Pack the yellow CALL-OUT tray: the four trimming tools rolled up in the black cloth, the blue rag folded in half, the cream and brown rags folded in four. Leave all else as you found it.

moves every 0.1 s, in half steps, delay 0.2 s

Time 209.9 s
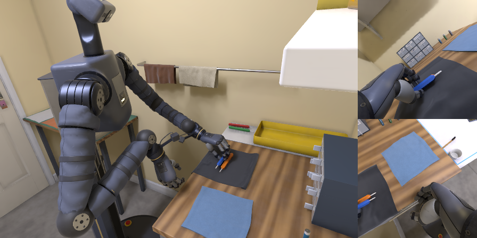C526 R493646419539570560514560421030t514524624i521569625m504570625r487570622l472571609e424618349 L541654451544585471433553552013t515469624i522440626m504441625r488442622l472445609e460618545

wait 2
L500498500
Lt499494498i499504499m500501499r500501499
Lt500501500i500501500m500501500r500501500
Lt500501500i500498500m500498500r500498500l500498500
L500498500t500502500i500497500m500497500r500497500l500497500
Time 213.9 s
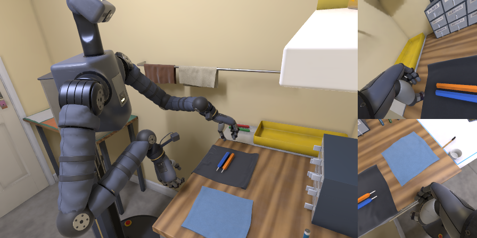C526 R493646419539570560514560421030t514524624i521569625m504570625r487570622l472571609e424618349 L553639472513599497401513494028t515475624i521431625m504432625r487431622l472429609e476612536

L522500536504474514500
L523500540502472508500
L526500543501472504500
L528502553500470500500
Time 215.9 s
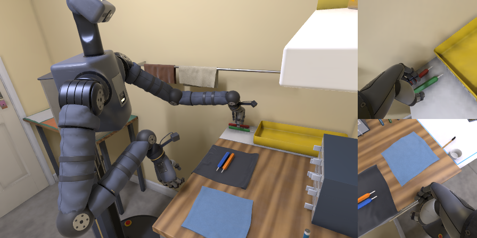C526 R493646419539570560514560421030t514524624i521569625m504570625r487570622l472571609e424618349 L578649520500600500450500414028t515475624i521431625m504432625r487431622l472429609e489603526

L497512497
L497510495
L497508495
L497508495
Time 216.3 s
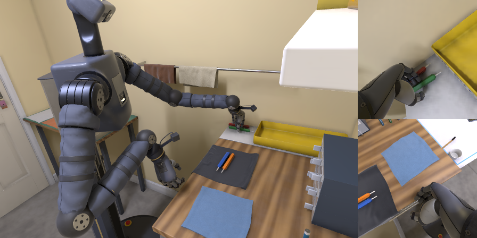C526 R493646419539570560514560421030t514524624i521569625m504570625r487570622l472571609e424618349 L578654520500600500449500414028t515475624i521431625m504432625r487431622l472429609e489604525

L496506493
L496504491
L496500491
hold
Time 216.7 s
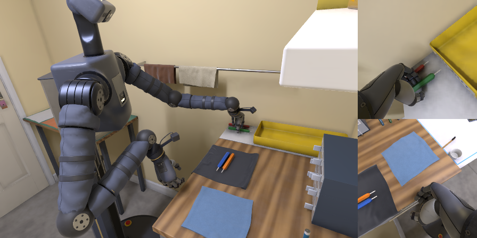C526 R493646419539570560514560421030t514524624i521569625m504570625r487570622l472571609e424618349 L578656518500600500449500414028t515475624i521431625m504432625r487431622l472429609e488604524

hold
hold
hold
hold
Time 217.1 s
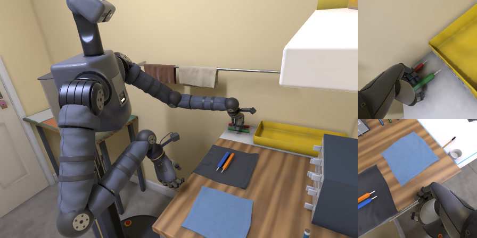C526 R493646419539570560514560421030t514524624i521569625m504570625r487570622l472571609e424618349 L577656517500600500449500414028t515475624i521431625m504432625r487431622l472429609e488605524

Lt500495500i500504500m500505500r500506500l500505500
hold
Lt500495500i500504500m500505500r500506500l500505500
Lt500496500i500504500m500505500r500506500l500506500
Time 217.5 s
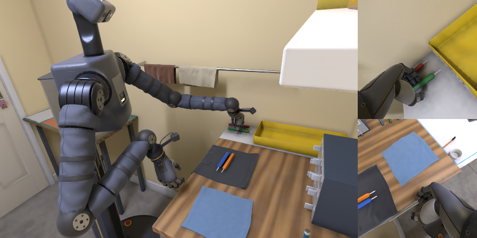C526 R493646419539570560514560421030t514524624i521569625m504570625r487570622l472571609e424618349 L577656517500600500449500414026t515474624i521432625m504433625r487433622l472430609e488605524

Lt500496500i500504500m500505500r500506500l500505500
Lt500495500i500504500m500505500r500506500l500506500
Lt500500499i500504500m501499500l500506500
Lt500495498i499500499m501501499r500502499l501503500
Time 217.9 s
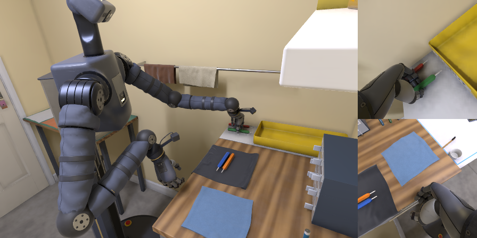C526 R493646419539570560514560421030t514524624i521569625m504570625r487570622l472571609e424618349 L577656517500600500449500414016t515469625i521438625m503439626r487441622l472438609e488605524

Lt500490497i499502499m500502499
Lt501486496i499504498m500504498
Li500506499m500504499
Lt500489497i500507498
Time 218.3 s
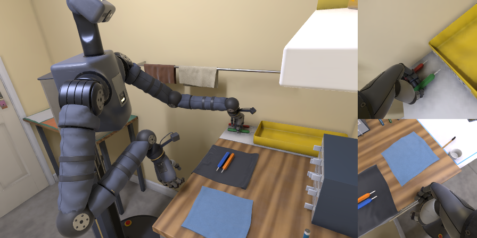C526 R493646419539570560514560421030t514524624i521569625m504570625r487570622l472571609e424618349 L577656517500600500449500414014t516468624i521438625m504440625r487443622l473443609e488605524

hold
Lm500504498
Lt499489497i500506498
L500496500
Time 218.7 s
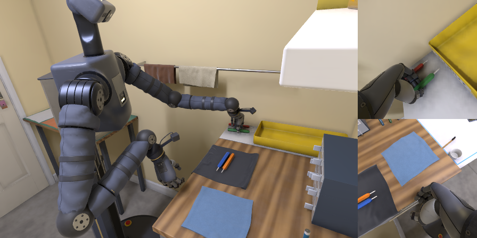C526 R493646419539570560514560421030t514524624i521569625m504570625r487570622l472571609e424618349 L577656517500600500449500414013t516467624i521438625m504440626r487443622l473443609e488605524

L498486499e503494510
L497474497
L497468495
L496468493
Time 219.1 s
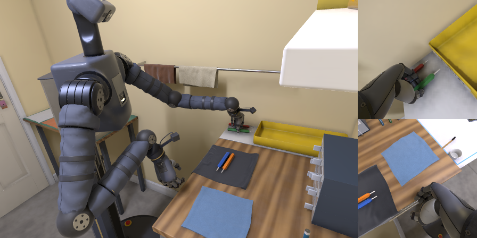C526 R493646419539570560514560421030t514524624i521569625m504570625r487570622l472571609e424618349 L577655517500600500449500414013t515468624i521438625m504440625r487443622l473443609e488604525

L496468491
L496474493
L497486497
hold
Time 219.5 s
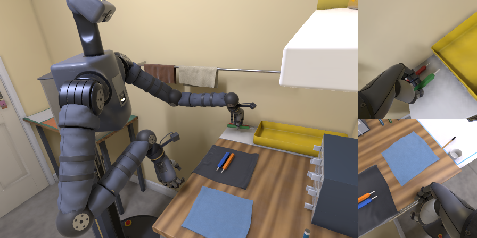C526 R493646419539570560514560421030t514524624i521569625m504570625r487570622l472571609e424618349 L576648515500600500449500414013t515468624i521438625m504440625r487443622l473443609e489603526

hold
hold
Le497508490
Le491518475
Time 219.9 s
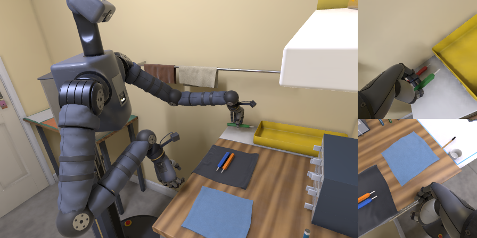C526 R493646419539570560514560421030t514524624i521569625m504570625r487570622l472571609e424618349 L576646515500600500449500414013t515468624i521438625m504440625r487443622l473443609e489603526

Le489522466
Le488520462
Le489518459
Le490516461
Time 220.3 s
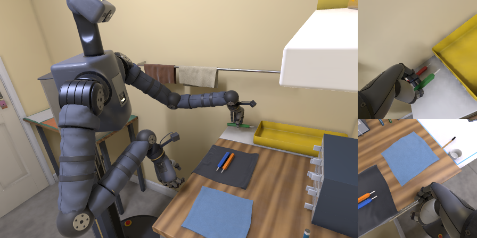C526 R493646419539570560514560421030t514524624i521569625m504570625r487570622l472571609e424618349 L576646515500600500449500414013t515468624i521438625m504440625r487443622l473443609e487606522

hold
hold
hold
L488498485501512496500
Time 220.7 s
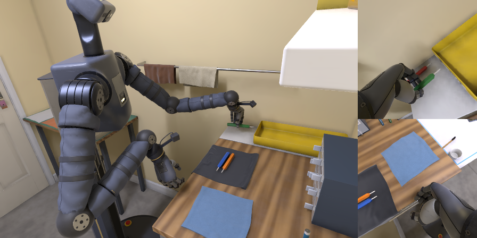C526 R492646419539570560514560421030t514524624i521569625m504570625r487570622l472571609e424618349 L576646515500600500449500414013t515468624i521438625m504440625r487443622l473443609e485609515

L477494467502524491500t498489497
L471494460504528491500
L471492462504528491500e469522531
L473496461502528491500e472516544
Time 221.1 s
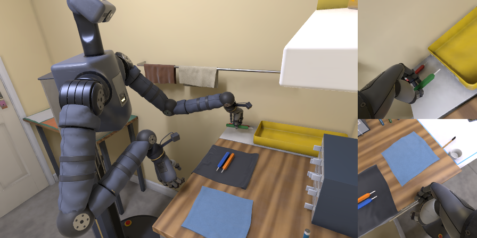C526 R493646419539570560514560421030t514524624i521569625m504570625r487570622l472571609e424618349 L573645510505600501440504420013t515468624i521438625m504440625r487443622l473443609e481613516

L474498463502528491500e472516536
L474498463502528491500
L474494463502528491500
L474496463504528491500
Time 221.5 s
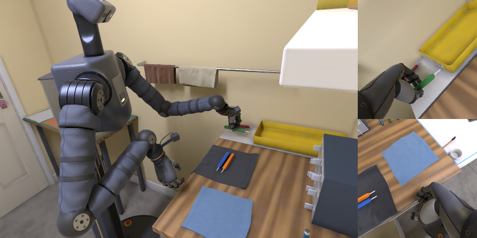C526 R493646419539570560514560421030t514524624i521569625m504570625r487570622l472571609e424619349 L567644502512599502425510435013t514468624i521439625m504440625r487443622l473443609e474618523

L474498465504528491500
L477498467502528491500
L477498467502530491500
L477498467502530491500
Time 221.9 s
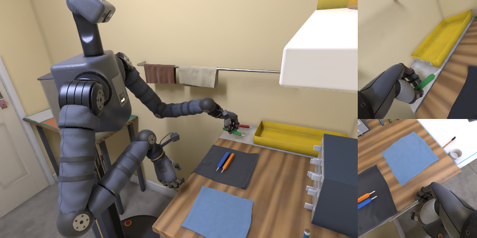C526 R492646419539570560514560421030t514524624i521569625m504570625r487570622l472571609e424619349 L562643494519598501413518453013t514468624i521439625m504440625r487443622l473443609e468621527

L475498467502528491500
L477498467502528491500
L477498469504528491500e482498527
L480498470503528489500e485496529
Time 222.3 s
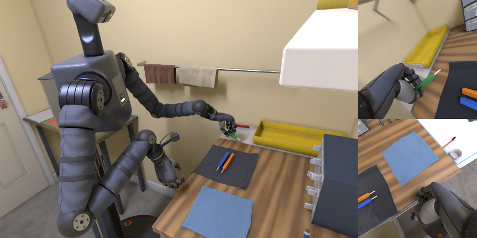C526 R493646419539570560514560421030t514524624i521569625m504570625r487570622l472571609e424619349 L557643486526597498407524474013t514468624i521439625m504440625r487443622l473443609e462623532

L480500470501528489500e484496527
L477500469502528491500
L478500471502528491500
L480500470502528491500
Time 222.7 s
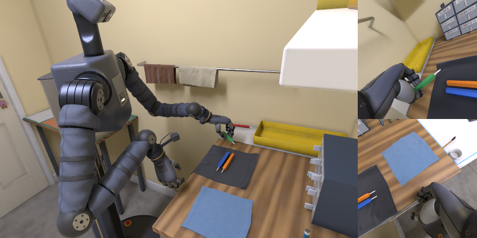C526 R493646419539570560514560421030t514524624i521569625m504570625r487570622l472571609e424618349 L552643479532594494405532495013t514468624i521439625m504440625r487443622l473443609e459622537

L480500470504528491500
L480500472504528491500
L480500472502528491500
L480500472502528491500
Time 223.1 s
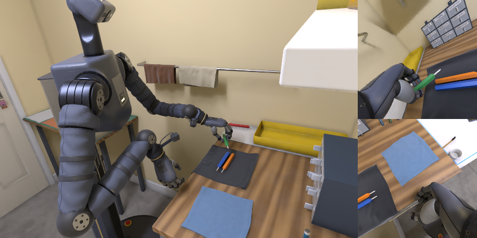C526 R493646419539570560514560421030t514524624i521569625m504570625r487570622l472571609e424618349 L548643472537592490409538516013t514468624i521439625m504440625r487443622l473443609e456621542

L482498472502528491500
L483500473502528491500
L483500473501530489500
L483500473504530491500
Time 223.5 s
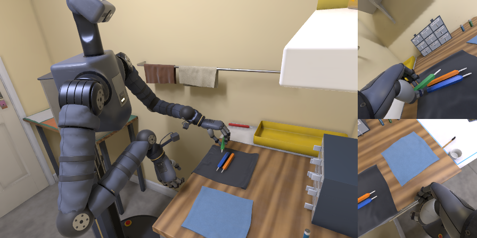C526 R492646419539570560514560421030t514524624i521569625m504570625r487570622l472571609e424618349 L544642466540590483417544535013t514468624i521439625m504440625r487443622l473443609e456619547

L483500473502528491500
L483504473502522491500
L482512472502518493500
L484532471
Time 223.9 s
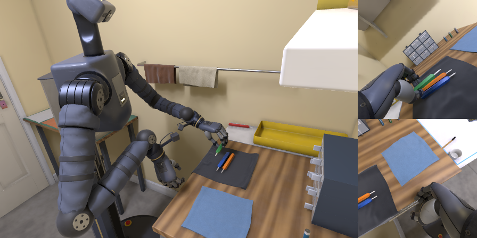C526 R493646419539570560514560421030t514524624i521569625m504570625r487570622l472571609e424618349 L540643460543587476430549553013t514468624i521439625m504440625r487443622l473443609e458615551

L487548474
L490544484
L495528495498502501500
L499516502
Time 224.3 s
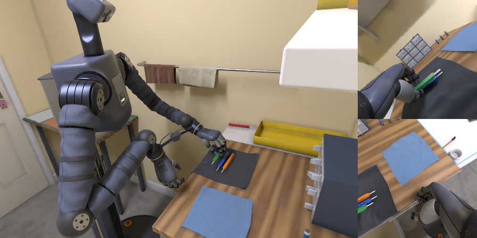C526 R493646419539570560514560421030t514524624i521569625m504570625r487570622l472571609e424618349 L537650454543587474435549557013t514468624i521439625m504440625r487443622l473443609e457618548

L501510502
hold
L500502500
L500500500
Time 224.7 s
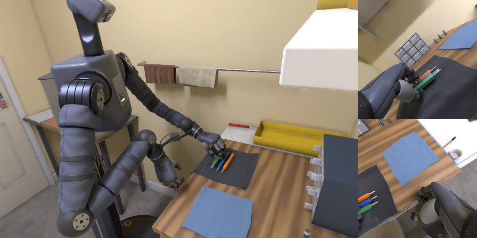C526 R493646419539570560514560421030t514524624i521569625m504570625r487570622l472571609e424618349 L537654454543586473435550557013t514468624i521439625m504440625r487443622l473443609e455619547

Lt500489497m501505498
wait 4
Lt500494498i500503499m500502499r500501500
Lt499500500i500501500m500501500r500501500
L500498500t500501500i500498500m500498500r500498500l500498500
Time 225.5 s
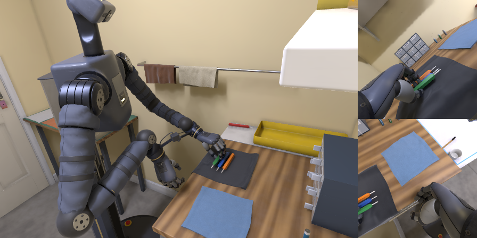C526 R493646419539570560514560421030t514524624i521569625m504570625r487570622l472571609e424618349 L537654454543586473435550557013t515468624i521439625m504440625r487443622l473443609e455619547

Lt500502500i500497500m500497500r500497500l500497500
Lt500503500i500496500m500496500r500496500l500496500
Lr500497500l500497500
Li500499500m500497500r500494500l500492500
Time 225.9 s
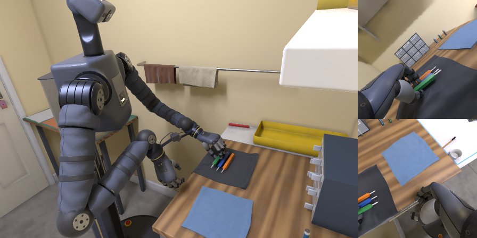C526 R493646419539570560514560421030t514524624i521569625m504570625r487570622l472571609e424618349 L537654454543586473435550557017t515470625i521437625m504439625r487441622l473441609e455619547

hold
L496494501m500498500r500496500l500494500e506496507
L493482504i500499501
L492470510
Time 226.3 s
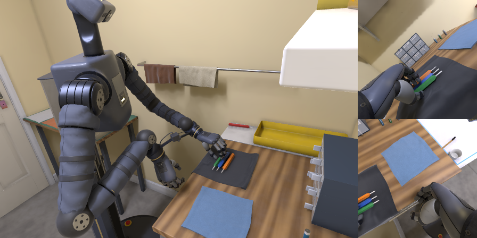C526 R493646419539570560514560421030t514524624i521569625m504570625r487570622l472571609e424618349 L537653454543586473435550557023t515473625i521434625m504435625r487435622l473433609e455619547

L495464514i500499500
L500462515t500501500m500499500r501499500l500499500
L502462514
L501470512
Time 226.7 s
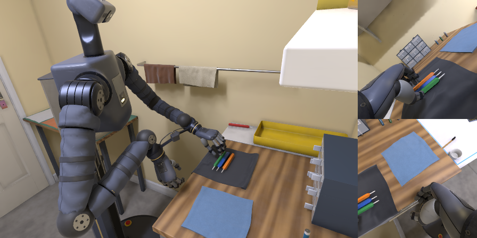C526 R493646419539570560514560421030t514524624i521569625m504570625r487570622l472571609e424619349 L535648455543586473435550557024t515473625i521433626m504434625r487433622l473431609e456617550

L500486506
L500496500
hold
hold
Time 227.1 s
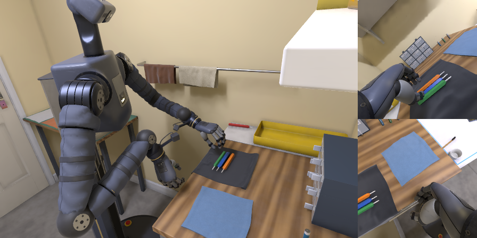C526 R493646419539570560514560421030t514524624i521569625m504570625r487570622l472571609e424619349 L536642458543586473435550557025t514474625i521433625m504433625r488432622l473430609e458614554

L509498502502488506500
L517494502502476514500i500499500
L521492503502474516500
L522494507502474514500
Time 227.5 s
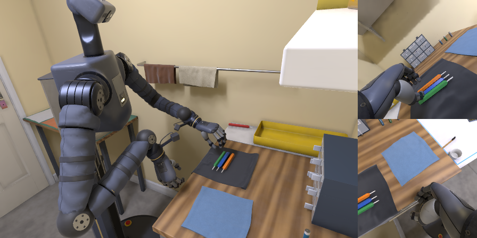C526 R492646419539570560514560421030t514524624i521569625m504570625r487570622l472571609e424619349 L537641458541588476430547553026t514474625i521433625m504433625r488432622l473430609e458615552

L523496508502474514500
L522494513502474514500t501501500m500499500r500499500
L522494515502474514500
L523496517502474516500e522500474
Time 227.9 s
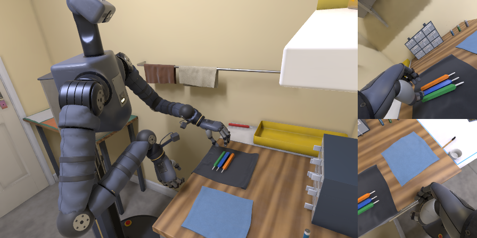C526 R493646419539570560514560421030t514524624i521569625m504570625r487570622l472571609e424619349 L542640460535593484416538538026t514474625i521432625m504433625r488432622l473430609e461618545

L523498517502474516500e524498475
L525496518502474514500l500499500
L524498523502474514500
L523498525502474516500
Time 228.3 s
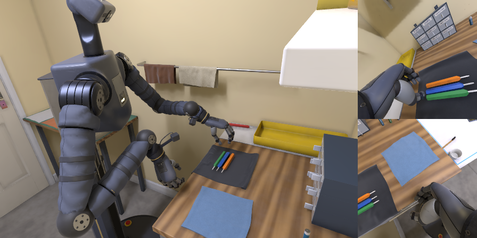C526 R493646419539570560514560421030t514524624i521569625m504570625r487570622l472571609e424619349 L546640464526596492406527521027t515474625i521432625m504432625r488431622l473430609e465618539

L523498525502474516500
L525498526502474514500i500499500
L526498528502474514500
L522498529502474514500
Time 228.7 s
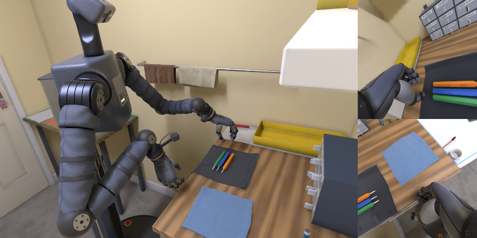C526 R492646419539570560514560421030t514524624i521569625m504570625r487570622l472571609e424619349 L551639470515599496401516502027t515474625i521432625m504432625r488431622l473429609e470618533

L523498531502474514500
L523500531502474514500
L524500535503474510500
L523500540503474505500
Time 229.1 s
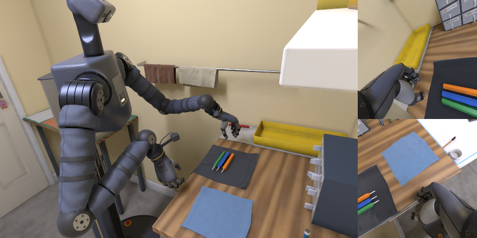C526 R492646419539570560514560421030t514524624i521569625m504570625r487570622l472571609e424619349 L556639477505600499402505482028t515474625i521431625m504432625r488431622l473429609e474616528

L525500547504472499500
L526500553503470497500
L529502563505470495500e509488510
L530502569505472495500
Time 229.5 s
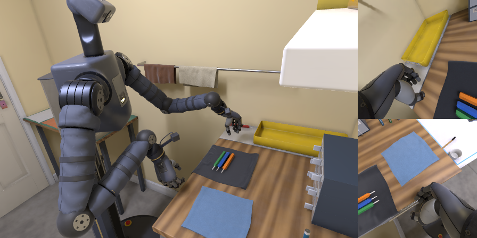C526 R493646419539570560514560421030t514524624i521569625m504570625r487570622l472571609e424619349 L561639486502600502408503462028t515474625i521431625m504432625r488431622l473429609e478614526

L531504572505472495500
L533504572505470495500
L531504572505470495500
L531506572505470495500
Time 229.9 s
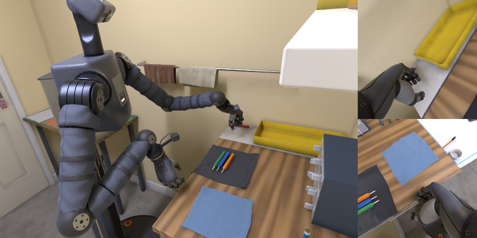C526 R493646419539570560514560421030t514524624i521569625m504570625r487570622l472571609e424618349 L568640501505600506419507442028t515474625i521431625m504432625r488431622l473429609e479612528

L531506571505470495500
L527508563503472495500
L523508556503472495500
L520508546505470495500
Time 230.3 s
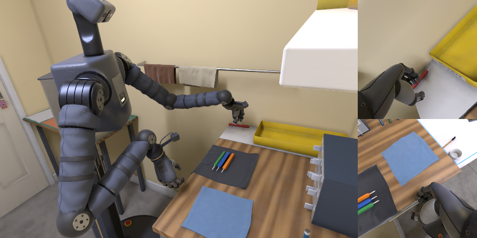C526 R493646419539570560514560421030t514524624i521569625m504570625r487570622l472571609e424618349 L575641517507599510434512426028t515474625i521431625m504432625r488431622l473429609e482609528

L515510535505470495500
L511512526505474495500
L508522514503482497500
L504532507
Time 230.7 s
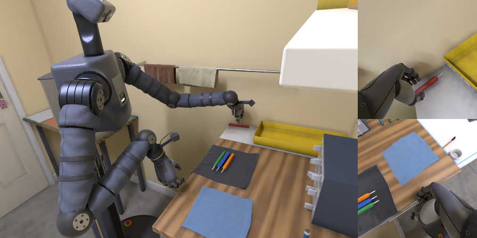C526 R493646419539570560514560421030t514524624i521569625m504570625r487570622l472571609e424618349 L579644527507599514453516413028t515474625i521431625m504432625r488431622l473429609e486606526

L501536504
L500534500
L499524498
L499516498498498501500
